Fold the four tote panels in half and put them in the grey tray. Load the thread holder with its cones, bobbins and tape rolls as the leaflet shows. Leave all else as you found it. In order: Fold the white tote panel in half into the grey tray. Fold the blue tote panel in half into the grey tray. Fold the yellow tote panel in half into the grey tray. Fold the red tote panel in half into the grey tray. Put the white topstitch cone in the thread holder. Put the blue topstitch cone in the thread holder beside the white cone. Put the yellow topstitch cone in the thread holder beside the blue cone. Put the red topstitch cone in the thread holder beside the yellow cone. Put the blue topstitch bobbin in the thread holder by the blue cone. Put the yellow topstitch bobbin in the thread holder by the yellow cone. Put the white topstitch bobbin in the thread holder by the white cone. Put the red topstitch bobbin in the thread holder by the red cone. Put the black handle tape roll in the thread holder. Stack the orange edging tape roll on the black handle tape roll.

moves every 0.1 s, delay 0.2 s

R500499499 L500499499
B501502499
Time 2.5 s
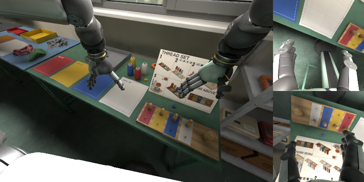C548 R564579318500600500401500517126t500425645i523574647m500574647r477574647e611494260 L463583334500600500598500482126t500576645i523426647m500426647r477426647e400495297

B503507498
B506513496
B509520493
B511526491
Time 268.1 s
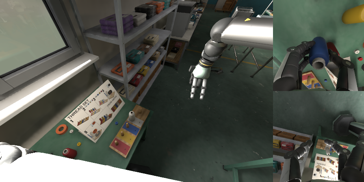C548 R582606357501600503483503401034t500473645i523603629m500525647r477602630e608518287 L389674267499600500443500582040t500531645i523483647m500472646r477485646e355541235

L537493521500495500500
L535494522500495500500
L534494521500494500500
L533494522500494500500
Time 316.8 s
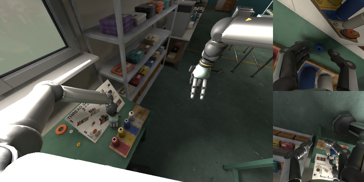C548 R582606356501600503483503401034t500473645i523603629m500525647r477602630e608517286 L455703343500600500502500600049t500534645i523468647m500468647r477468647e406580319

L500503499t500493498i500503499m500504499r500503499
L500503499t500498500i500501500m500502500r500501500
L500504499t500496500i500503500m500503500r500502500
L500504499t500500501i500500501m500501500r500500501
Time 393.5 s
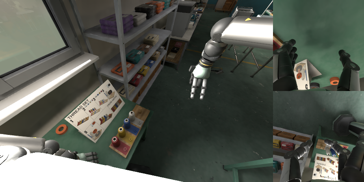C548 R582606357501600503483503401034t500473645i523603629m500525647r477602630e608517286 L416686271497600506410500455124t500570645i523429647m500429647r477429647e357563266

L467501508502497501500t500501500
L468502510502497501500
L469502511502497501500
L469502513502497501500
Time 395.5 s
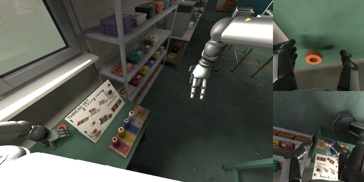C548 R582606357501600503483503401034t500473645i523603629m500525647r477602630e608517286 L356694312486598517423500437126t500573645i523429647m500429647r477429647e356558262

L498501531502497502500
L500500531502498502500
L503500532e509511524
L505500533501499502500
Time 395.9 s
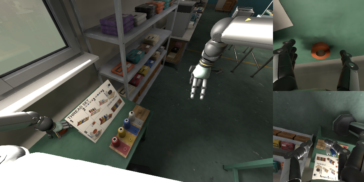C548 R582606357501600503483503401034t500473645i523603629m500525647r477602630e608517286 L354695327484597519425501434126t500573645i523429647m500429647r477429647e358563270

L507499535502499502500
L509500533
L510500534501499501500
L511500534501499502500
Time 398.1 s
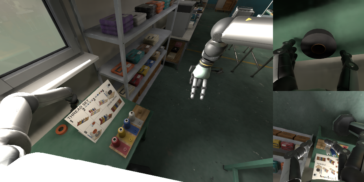C548 R582606356501600503483503401034t500473645i523603629m500525647r477602630e608517286 L368701376481596520427500431126t500573645i523429647m500429647r477429647e385582304

hold
Lt500498500i500501500m500501500r500501500
L500500499499500499500t500496500i500504500m500504500r500504500
L500502498t500496501i500502500m500502500r500501500
L501503498499501499500t500500499
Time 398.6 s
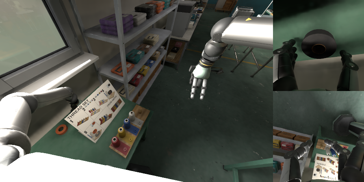C548 R582606356501600503483503401034t500473645i523603629m500525647r477602630e608517286 L368701376482596519427500431123t500571645i523431647m500430647r477430647e386582305

L501503499499501499500t500499500r500499500
L501503499499500499500t500497501i500502500m500502500r500503500
L501503498t500499500i500501500m500501500r500501500
L501503498i500499500
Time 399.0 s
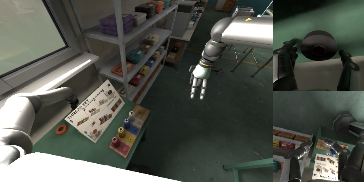C548 R582606356501600503483503401034t500473645i523603629m500525647r477602630e608517286 L368703376484597518427500432120t500569645i523432647m500432647r477431647e388584306

L501503498t500495501i500502501m500502501r500501501
L501503498t500500499i500501500m500500499r500501500
L501502499t500499500i500501500m500501500r500501500
L501498498t500496501i500503500m500502500r500503500
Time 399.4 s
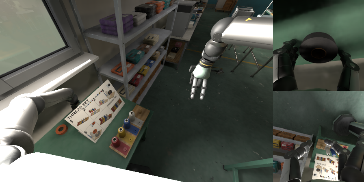C548 R582606356501600503483503401034t500473645i523603629m500525647r477602630e608517286 L368705376484597518427500432115t500566646i523433647m500434647r477432647e389585306

L501498499t500502500i500501500m500499500r500500499
L500498500
Lt500503499
hold
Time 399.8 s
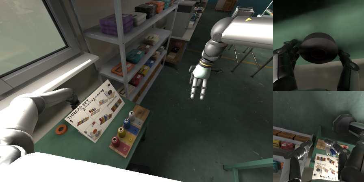C548 R582606356501600503483503401034t500473645i523603629m500525647r477602630e608517286 L368705376484597518427501432115t500567646i523434647m500434647r477434647e389585306

hold
Lt500498500i500502500m500501500r500503500
Lt500495500i500504500m500504500r500506500
Li500504500
Li500505500m500504500r500505500
Lt500498500i500505500m500504500r500505500
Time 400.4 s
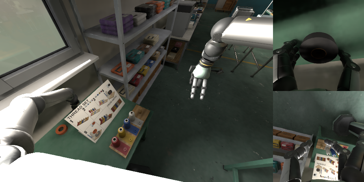C548 R582606356501600503483503401034t500473645i523603629m500525647r477602630e608517286 L368705376484597518427500432110t500564645i523436647m500436647r477438646e389585306

Lt500498500i500505500m500504500r500506500
Lt500498500i500505500m500504500r500506500
Lt500497500i500505500m500504500r500506500
Lt500497499i500505500m500504499r500506500
Li500506500m500500499r500506500
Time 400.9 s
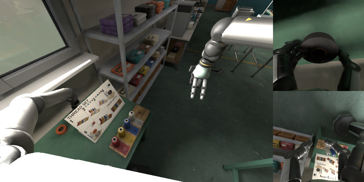C548 R582606356501600503483503401034t500473645i523603629m500525647r477602630e608517286 L368705376484597518427500432103t500562645i523441646m500441647r477445646e389585306

Lt500502500i500506500m500499500r500506500
Li500506500r500501500
Li500506500
Li500507500
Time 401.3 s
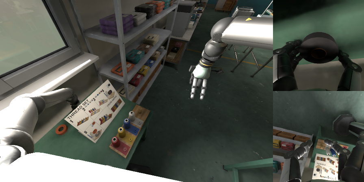C548 R582606356501600503483503401034t500473645i523603629m500525647r477602630e608517286 L368705376484597518427501432104t500563645i523445646m500441646r477449646e389585306

Lt500499500
Lt500495500i500502501r500501500
Lt500488501i500505501m500504501r500505501
Lt500481501i500509501m500508501r500509501
Lt500478501i500513500m500510501r500512500
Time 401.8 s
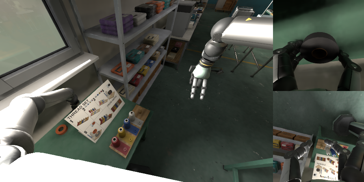C548 R582606356501600503483503401034t500473645i523603629m500525647r477602630e608517286 L368705376484597518427500432104t500562645i523449646m500441647r477449646e389585306

hold
Lt500479501i500514500m500509501r500513500
Lr500512500
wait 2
L500494494
L499489489500500501500
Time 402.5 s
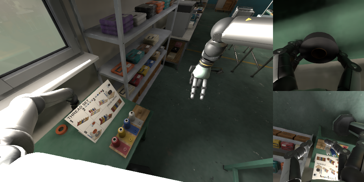C548 R582606356501600503483503401034t500473645i523603629m500525647r477602630e608517286 L368705376484597518427501432098t500560645i523449646m500444647r477450647e389585306

L498485483
L497483476500500501500
L494483469
L493485465
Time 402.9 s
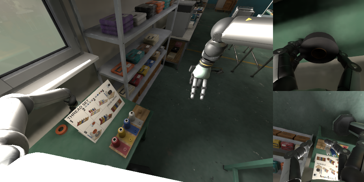C548 R582606356501600503483503401034t500473645i523603629m500525647r477602630e608517285 L367700369483597518427500432098t500560645i523449646m500444647r477450647e379579300

L492488463501500500500
L492491463
L491493462
L491495462499501499500
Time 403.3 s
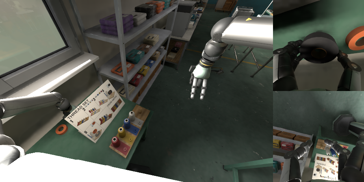C548 R582606356501600503483503401034t500473645i523603629m500525647r477602630e608517286 L363695354482597519427500432098t500560645i523449646m500444647r477450647e368571287

L491496462
L491496461499501499500
L493495461499501499500
L495495462499502499500
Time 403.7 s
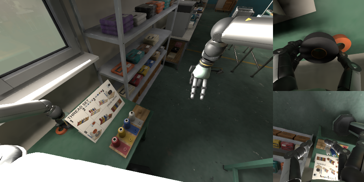C548 R582606356501600503483503401034t500473645i523603629m500525647r477602630e608517286 L359693337483597518426500433098t500560645i523449646m500444647r477450647e361566276

L497495463499502499500
L499495463498502499500
L502495462498504499500
L505495460498505499500
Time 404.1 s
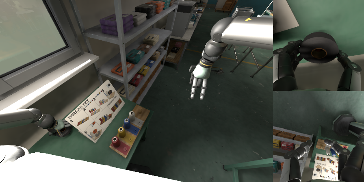C548 R582606357501600503483503401034t500473645i523603629m500525647r477602630e608517286 L357692321485598516424499435098t500560645i523449646m500444647r477450647e357560266

L508493458498505498500
L511493458499504498500
Re498501502 L514493461499504499500e497488480
L517492465498505499500
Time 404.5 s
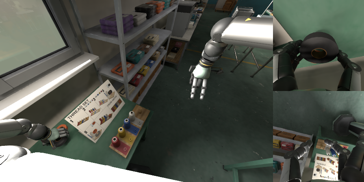C548 R582606357501600503483503401034t500473645i523603629m500525647r477602630e608517286 L360690304488598515420499441098t500560645i523449646m500444647r477450647e355553257

L521492471498505498500
L524492475498505498500
L528491480499506499500
L532489484499507499500
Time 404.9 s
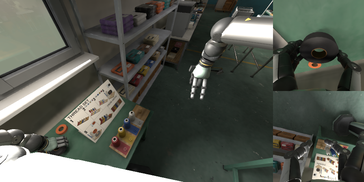C548 R582606357501600503483503401034t500473645i523603629m500525647r477602630e608517286 L369687291492599513415500447098t500560645i523449646m500444647r477450647e354549251

L535488486498508499500
L537487487498508500500
L538486489499507499500
L538486491499507499500
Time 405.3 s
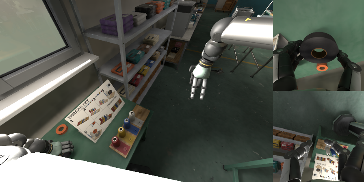C548 R582606357501600503483503401034t500473645i523603629m500525647r477602630e608517286 L384682285493599512410499457098t500560645i523449646m500444647r477450647e354547249

L536487493498508499500
L535488495499508499500
L532488499499507500500
L529489502500506500500
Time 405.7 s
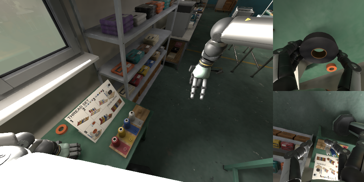C548 R582606357501600503483503401034t500473645i523603629m500525647r477602630e608517286 L399677282496599511405500468098t500560645i523449646m500444647r477450647e354548252

L530489507501506500500
L530490511501505500500
L531490516500505500500
L533490519500506500500
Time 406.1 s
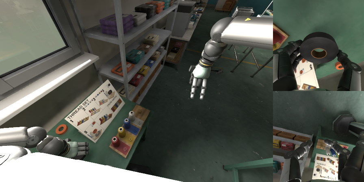C548 R582606357501600503483503401034t500473645i523603629m500525647r477602630e608517287 L412672285497599511403500476098t500560645i523449646m500444647r477450647e355554259

L533490521501506500500
L533490523501505500500e519521547
L532492524501505501500
L531493525501505501500
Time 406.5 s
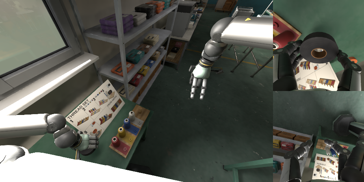C548 R582606357501600503483503401034t500473645i523603629m500525647r477602630e608517286 L427668294499599512401500485098t500560645i523449646m500444647r477450647e361565276

L532494524500505500500
L531494524501505500500
L530496522501505500500
L529497522502504500500e530499536
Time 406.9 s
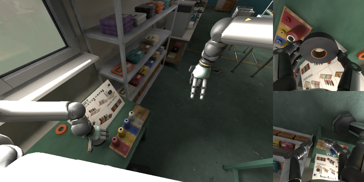C548 R582606356501600503483503401034t500473645i523603629m500525647r477602630e608517286 L440665305499599514400500493098t500560645i523449646m500444647r477450647e372571294

L529497522502504501500e532491539
L528497524502503500500e532486534
L528497524501503500500e532486530
L527497524501504500500e529493523
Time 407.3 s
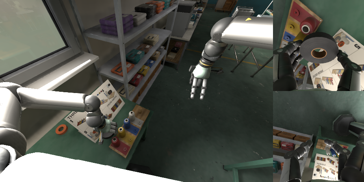C548 R582606356501600503483503401034t500473645i523603629m500525647r477602630e608517286 L453664316500599516400500498098t500560645i523449646m500444647r477450647e385568310

L527498524502503500500e527498519
L527498525502503500500
L527498525502504500500
L526498525502503500500
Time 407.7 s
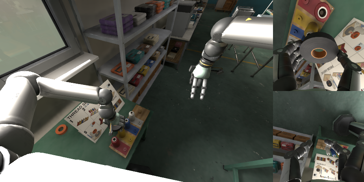C548 R582606356501600503483503401034t500473645i523603629m500525647r477602630e608517286 L465664327500598518400499503098t500560645i523449646m500444647r477450647e398566319

L527498525502503499500
L527498525502503499500
L527499525502503500500
L528499526501503500500
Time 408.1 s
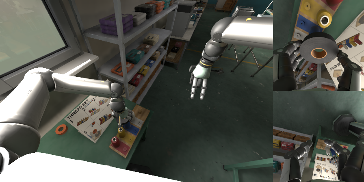C548 R582606356501600503483503401034t500473645i523603629m500525647r477602630e607517286 L477663339501598520400500508098t500560645i523449646m500444647r477450647e408567324

L529500527501502500500
L531501528502502499500e533498509
L531502527e532500507
L528503527502501500500e532503505
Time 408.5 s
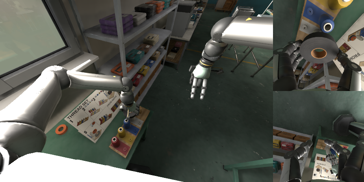C548 R582606356501600503483503401034t500473645i523603629m500525647r477602630e608517285 L490664351502598522401500512098t500560645i523449646m500444647r477450647e421567328

L526505525502502500500e532504504
L524506523
L520509519501501499500
L515514515501501499500
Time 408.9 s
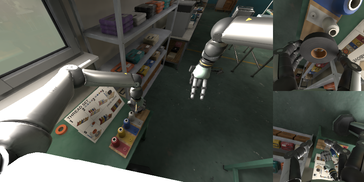C548 R582606356501600503483503401034t500473645i523603629m500525647r477602630e607517285 L502666363502597523401499514098t500560645i523449646m500444647r477450647e435568329

L509522510501501500500e517518496
L504527505e514519495
L501523501e509516495
L499516499e504512496
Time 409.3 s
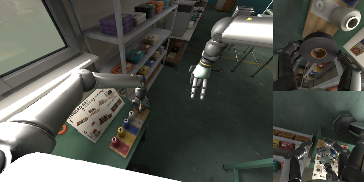C548 R582606356501600503483503401034t500473645i523603629m500525647r477602630e607517285 L507676368503597523401499515098t500560645i523449646m500444647r477450647e442574328

L499508498e503506498
Le503500500
hold
hold
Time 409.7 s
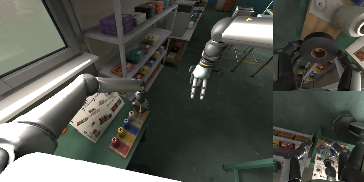C548 R582606356501600503483503401034t500473645i523603629m500525647r477602630e607517285 L508681368503597524401499515098t500560645i523449646m500444647r477450647e444577327

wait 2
L498499499
L497499499
L497499499
hold
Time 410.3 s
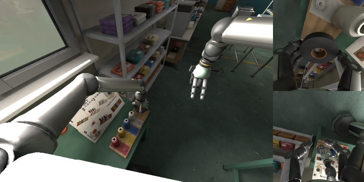C548 R582606356501600503483503401034t500473645i523603629m500525647r477602630e607517285 L507680368503597524401499515098t500560645i523449646m500444647r477450647e443577327

L499499499
hold
L500500499
L500501499
L500503499
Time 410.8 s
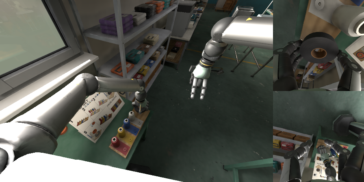C548 R582606356501600503483503401034t500473645i523603629m500525647r477602630e607517285 L507681368503597524401499515098t500560645i523449646m500444647r477450647e443577327

L500504499
L499505499
L499504499
L499504499
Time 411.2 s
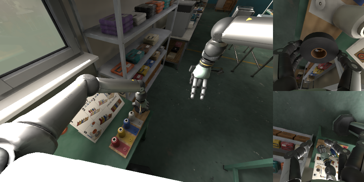C548 R582606356501600503483503401034t500473645i523603629m500525647r477602630e607517285 L507683368503597524401499515098t500560645i523449646m500444647r477450647e444578327

L499504499
L499504498
L499504498
L499505499
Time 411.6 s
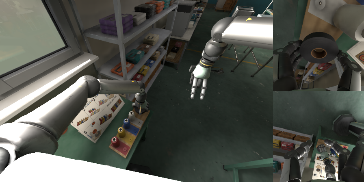C548 R582606356501600503483503401034t500473645i523603629m500525647r477602630e607517285 L507685368503597524401499515098t500560645i523449646m500444647r477450647e445580326

L500505499
L500504499
L499504499
L499504499
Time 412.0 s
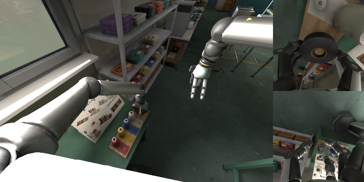C548 R582606356501600503483503401034t500473645i523603629m500525647r477602630e607517285 L508688368503597524401499515098t500560645i523449646m500444647r477450647e445581326

L499504499
L499504499
L499505498
L499505498t500478501
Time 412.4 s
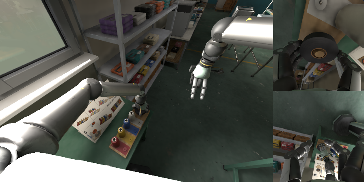C548 R582606356501600503483503401034t500473645i523603629m500525647r477602630e607517285 L507690368503597524401499515098t500560645i523449646m500444647r477450647e446583325

L499504499
L499504499
L499504499
L499504499
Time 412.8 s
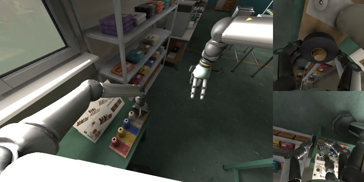C548 R582606356501600503483503401034t500473645i523603629m500525647r477602630e607517285 L507693368503597524401499515098t500560645i523449646m500444647r477450647e447584325

L499504499
L499505498
L499505498
L499504499
